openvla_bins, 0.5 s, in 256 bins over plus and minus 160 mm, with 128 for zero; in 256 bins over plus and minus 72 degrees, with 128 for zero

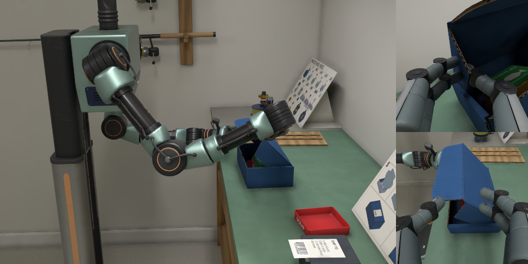R 207 -2 1455, -5 17 98, 100 -4 6, 49, tips 0 -33 146, 12 33 147, -12 32 146. L 195 5 1722, 90 -8 -42, -28 64 -72, 0, tips 0 9 146, 12 -11 148, -12 -5 146. Base. Camera 664, -2 -95 -31

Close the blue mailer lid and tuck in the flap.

121 117 181 128 130 126 99 128 128 128 128 128 128 128 128 128 128 128 128 128 128 128 0 128 128 128 128 128 128 128 128 128 128 128 128
